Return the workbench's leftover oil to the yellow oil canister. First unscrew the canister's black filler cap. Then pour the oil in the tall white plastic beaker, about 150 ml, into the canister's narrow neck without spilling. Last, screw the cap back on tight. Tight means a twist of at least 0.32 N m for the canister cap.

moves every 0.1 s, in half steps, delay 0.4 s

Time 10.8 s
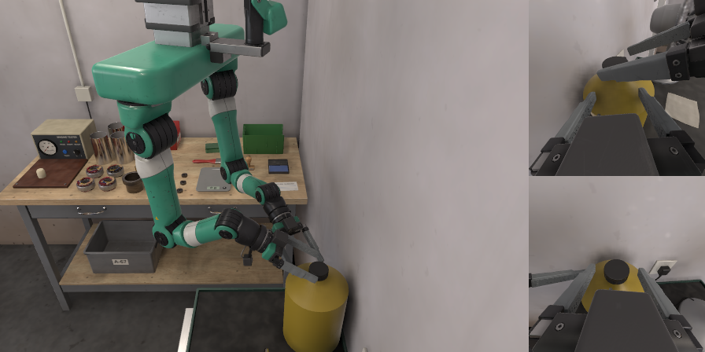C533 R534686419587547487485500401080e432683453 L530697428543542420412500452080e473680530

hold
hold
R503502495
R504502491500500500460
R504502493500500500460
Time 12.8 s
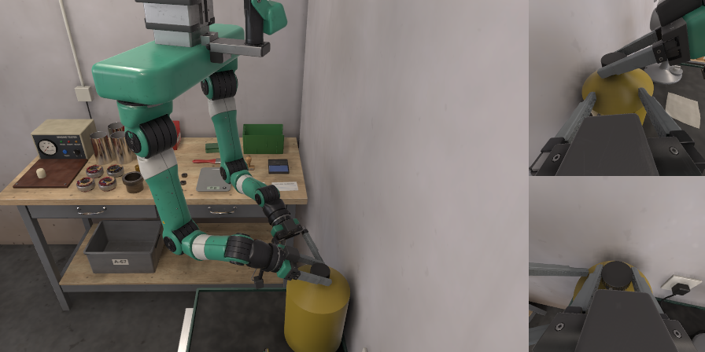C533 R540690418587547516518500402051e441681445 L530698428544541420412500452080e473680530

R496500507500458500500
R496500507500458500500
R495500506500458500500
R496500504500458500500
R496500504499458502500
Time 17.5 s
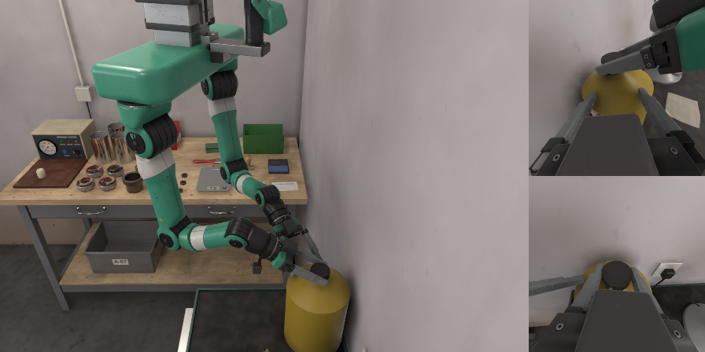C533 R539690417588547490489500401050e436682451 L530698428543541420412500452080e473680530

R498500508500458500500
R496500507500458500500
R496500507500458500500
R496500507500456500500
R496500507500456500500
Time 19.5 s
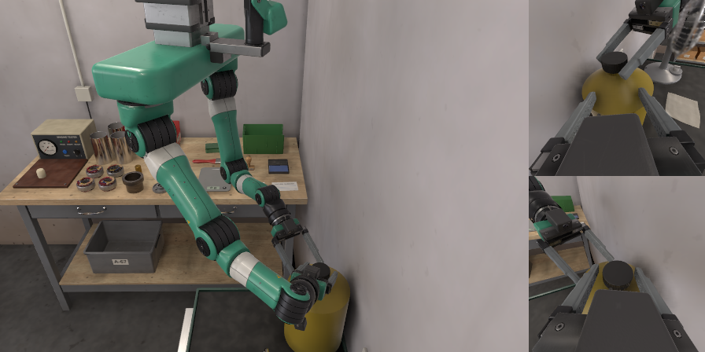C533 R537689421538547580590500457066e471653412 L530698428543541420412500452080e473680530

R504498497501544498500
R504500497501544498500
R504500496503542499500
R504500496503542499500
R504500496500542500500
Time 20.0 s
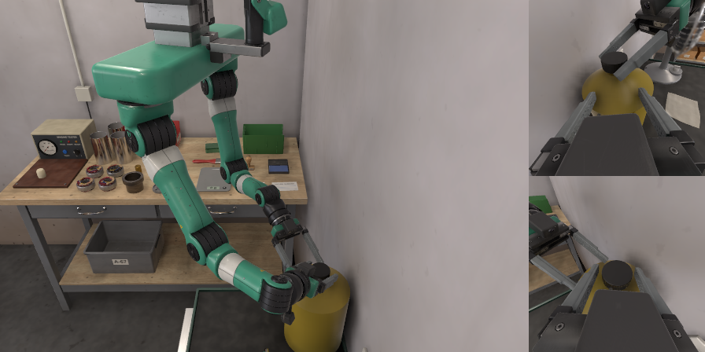C533 R538690420555548569578500438066e462665419 L530698428543541420412500452080e473680530

R504500496500544500500
R503500495501544498500
R503500495501542498500
R503500495500542500500
R503500495500542500500
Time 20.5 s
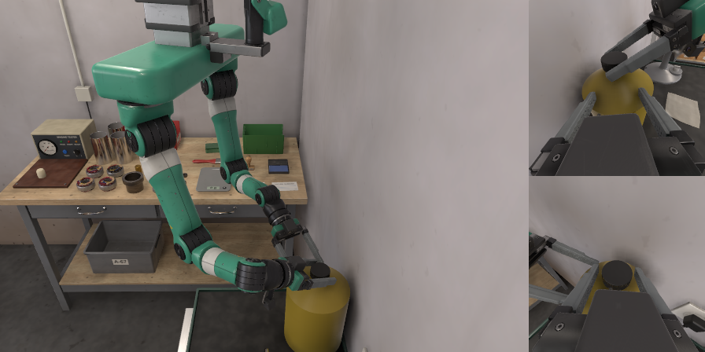C533 R539690419575547546552500414066e451676431 L530698428543541420412500452080e473680530

R501500494500544500500
R500502496500542500500
R500500496500542500500
R498500495498540499500
R500498496499528497500
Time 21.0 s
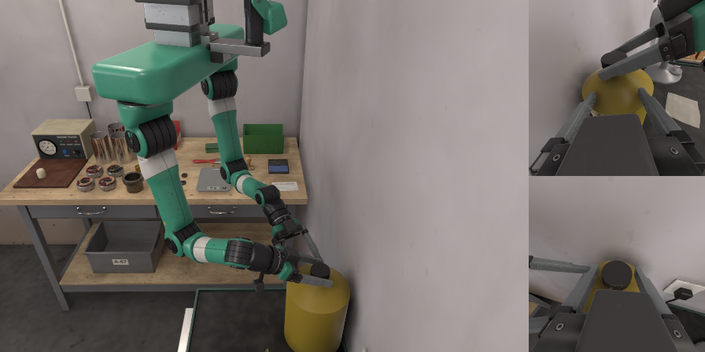C533 R539690418586548517519500402066e442681443 L530698428543541420412500452080e473680530

hold
hold
hold
hold
R501500498500500500460
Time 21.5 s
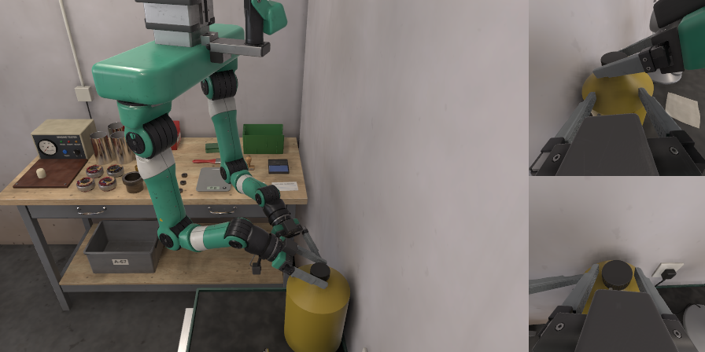C533 R539690417587547488487500401066e436682451 L530698428543541420412500452080e473680530

R501500498500500500460
R500500500500500500460
R499502502500500500460
R500502500500500500490
R500502500500500500490
R500502500500498500490
R501502503499484502500
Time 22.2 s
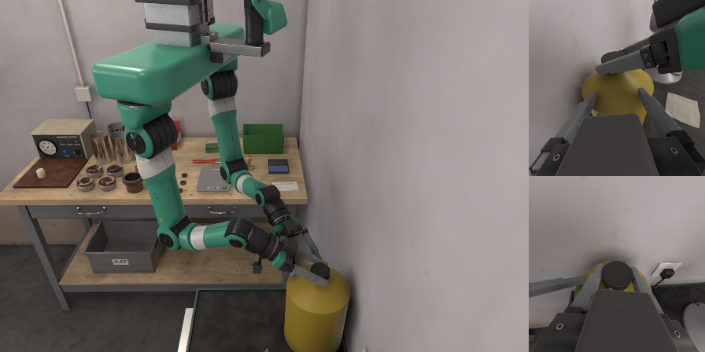C533 R539689416587547487486500401051e436682451 L530698428543541420412500452080e473680530

R500502504499470502500
R499502506500460500500
R499502506500458500500
R499502506499458502500
R499502506499458502500
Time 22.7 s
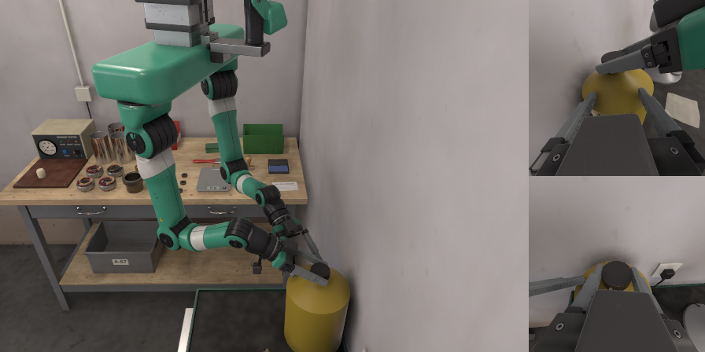C533 R540689416588547490489500401050e436682451 L530698428543541420412499452080e473680530

R497502505500456500500
R497502505500456500500
R497502505499458502500
R497502505499458502500
R496502504500458500500
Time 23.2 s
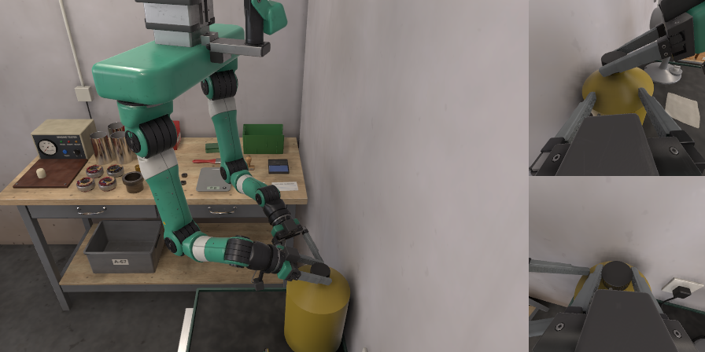C533 R539689418586547520523500403050e443680442 L530698428543541420412499452080e473680530

R496502504500458500500
R496502504499458502500
R496502504499458502500
R496502504499458502500
R495502502499458502500
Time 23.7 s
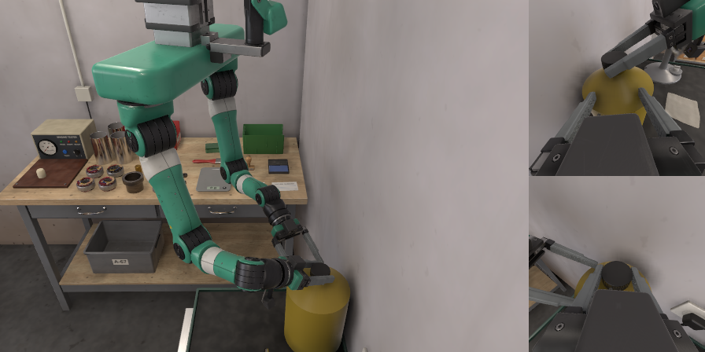C533 R539689419574546549556500417050e452675430 L530698428543541420412499452080e473680530

R495502502499458502500
R495502502499460502516
R495502502499474502500
hold
hold
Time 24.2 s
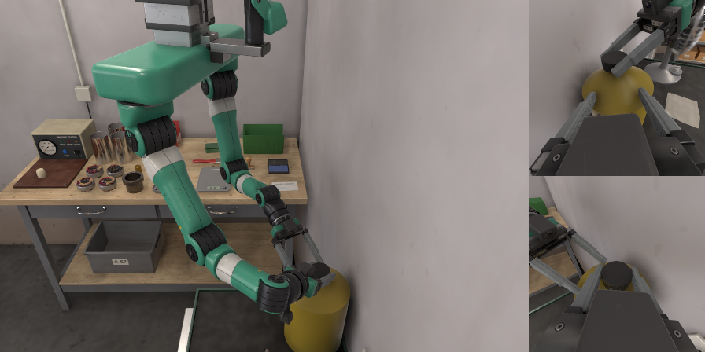C533 R538689420552546572581500441050e464663418 L530698428543541420412499452080e473680530

R503500499498502499500
R505502498500516500500
R505502498500530500500
R504502497500540500500
R504500497500544500500
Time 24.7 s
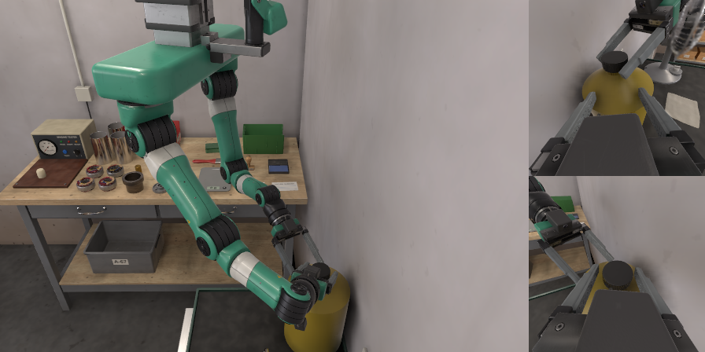C533 R537689421537547580590500457066e471653412 L530698428543541420412499452080e473680530

R504498497501544498500
R504498497501544498500
R504500496501542498500
R504500496503542499500
R504500496503542499500
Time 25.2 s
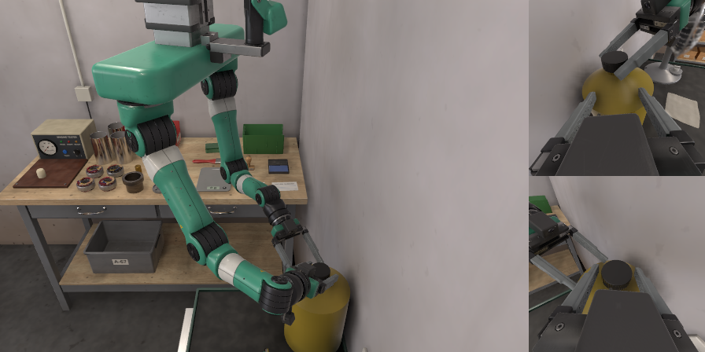C533 R538690420555548569578500438066e462665419 L530698428543541420412499452080e473680530

R504500496500542500500
R502500496500542500500
R503500495500544500500
R503502495501544498500
R503502495500542500500
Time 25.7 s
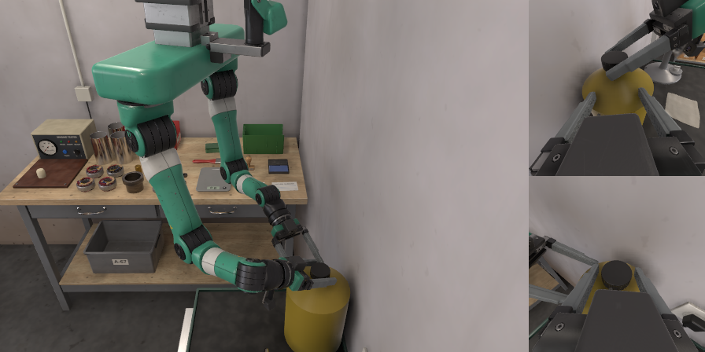C533 R539689419576547546552500414066e451675431 L530698428543541420412499452080e473680530

R501500494500542500500
R501500494500542500500
R498500495498542499500
R498500495498540499500
R499498497499528497500
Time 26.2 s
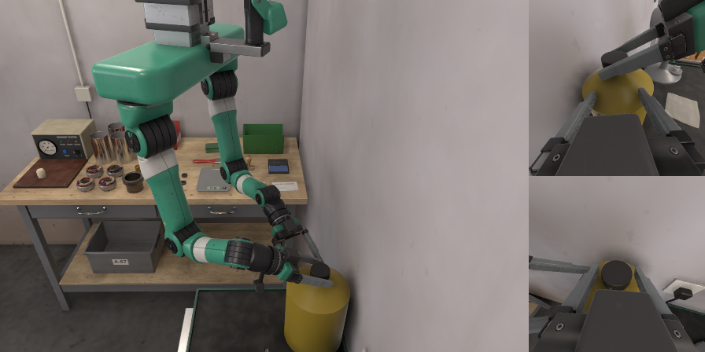C533 R539690418586547517519500402066e442681443 L530698428543541420412499452080e473680530

hold
hold
hold
R500500500
R500500500500500500460
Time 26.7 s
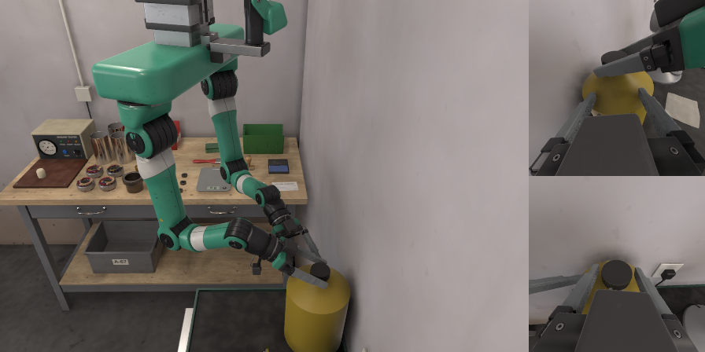C533 R539689416587547488487500401066e436682451 L530698428543541420412499452080e473680530

R500500500500500500460
R502500501500500500460
R502500501502500501460
R500500500500500500490
R500500500500500500490
R500500500500498500490
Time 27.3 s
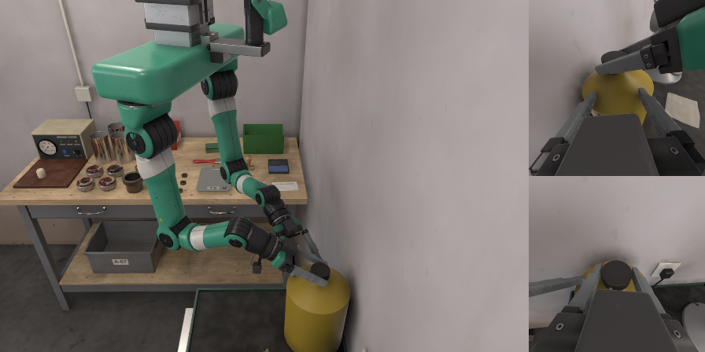C533 R539689416588547487486500401052e436682451 L530698428543541420412499452080e473680530

R502500501502484501500
R501500503502470501500
R502500505500460500500
R502500505500458500500
R501500507500456500500
R499500506500458500500
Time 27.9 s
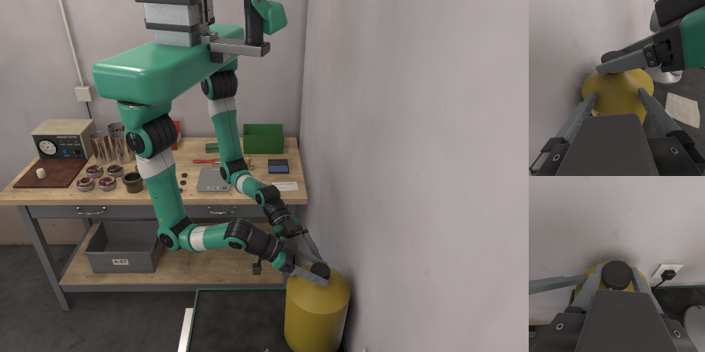C533 R539689417588547493492500400051e436682450 L530698428543541420412499452080e473680530

R499500506500458500500
R499498506500458500500
R499498506500456500500
R497498505500456500500
R497498505500458500500
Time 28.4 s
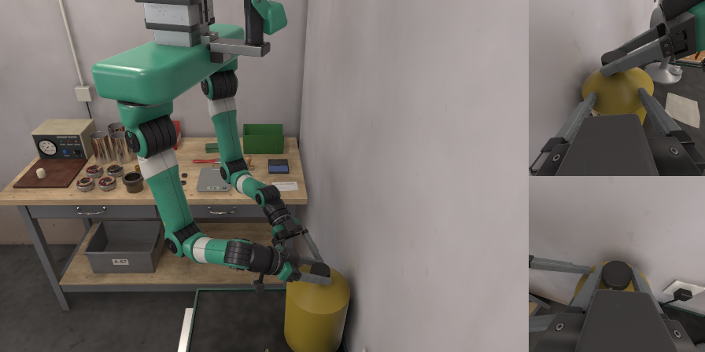C533 R539689418585547523526500403051e443680442 L530698428543541420412499452080e473680530

R497498505499458502500
R497498505499458502500
R496500504500458500500
R496500504500458500500
R496500503499458502500
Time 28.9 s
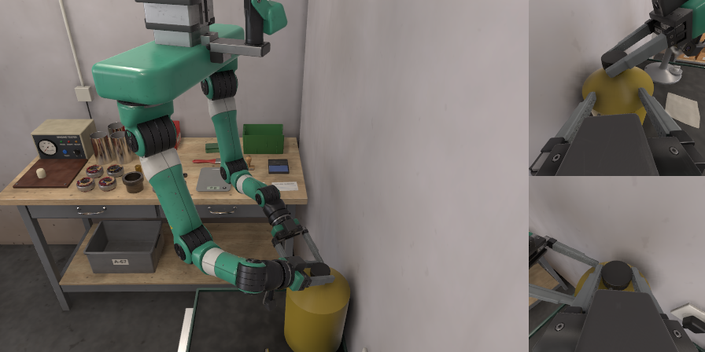C533 R539689419572547551558500419051e452675430 L530698428543541420412499452080e473680530

R496500503499458502500
R496498503499460502500
R496496503499474502500
R497492501
hold
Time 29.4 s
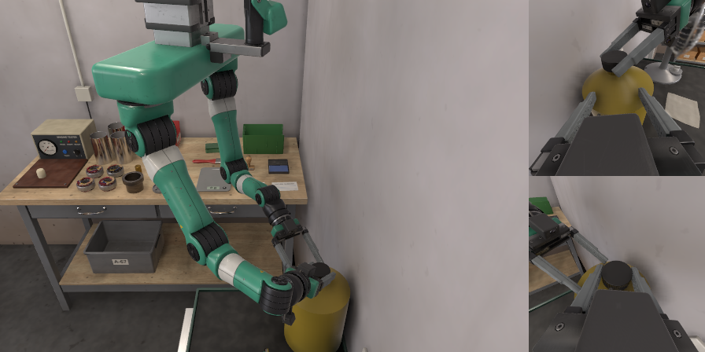C533 R538689420549547573583500444051e464663418 L530698428543541420412499452080e473680530

hold
hold
R500486500
R500472500 L501506503
R503462499500502500500 L500492500
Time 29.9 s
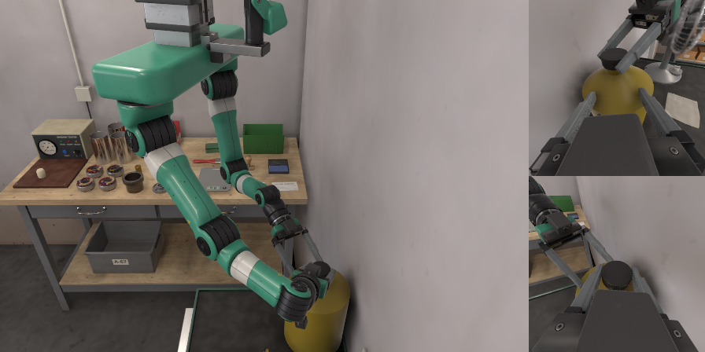C533 R537688420538547580590500457051e471653412 L530698428543541420412499452080e473680530

R503462499501506498500 L498472499501500498500
R503460495501514498500 L495454502497500496500
R500460491501520498500 L488450510493500496500
R499460488502528501500 L484450519489500495500
R496460485502532501500 L480448526486500493500
R490460484503536499500 L478450531485500490500
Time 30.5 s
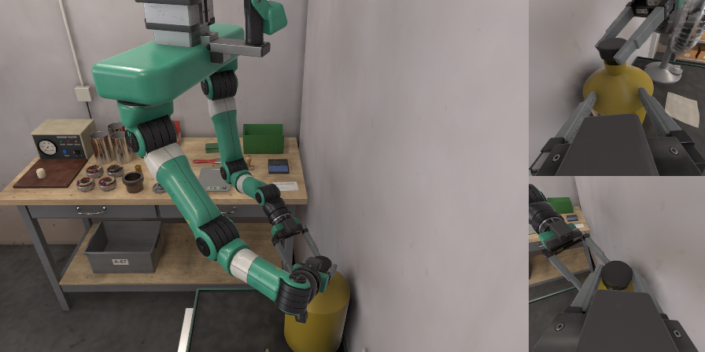C533 R537682420539548579590500456051e471654412 L530696428543542420412500452080e473680530

R484462483503538499500 L480452532487500491500
R478468482501540498500 L487468522489500495500
R473472482501540498500
R469478482500540500500
R466482483502540501500
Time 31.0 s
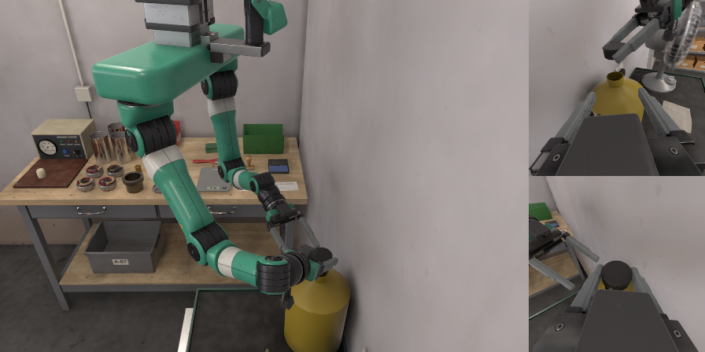C533 R537672417556548568577500436051e464662416 L526684433545532417412500452080e470681535

R465488485500540500500 L500500500
R465496485500540500500
R464502487501538498500
R464508491501538498500
R462516499500540500500
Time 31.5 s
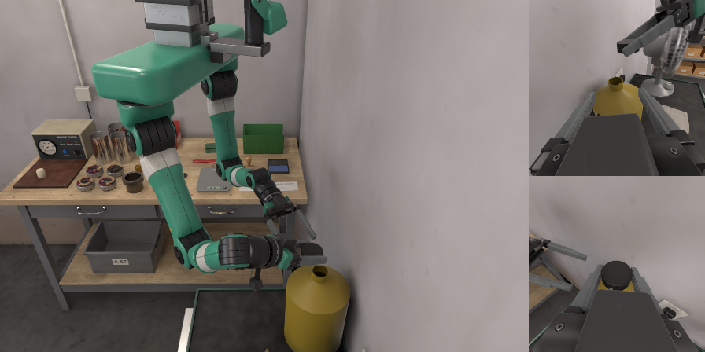C533 R530666413575547545552500414051e453671422 L524680435546527415412500452080e468682538

R461526507500540500500 L500500500
R458536517500540500500
R456540525500536500500
R470530521500524500500
hold
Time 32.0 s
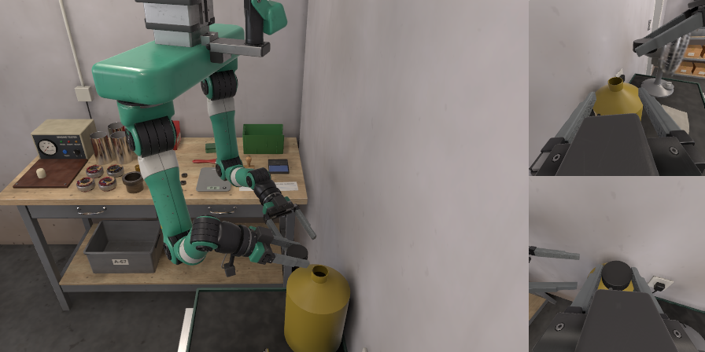C533 R521666410586547518521500402051e443678434 L524680435546527415412500452080e468682538

hold
hold
hold
B499500501
B495504505
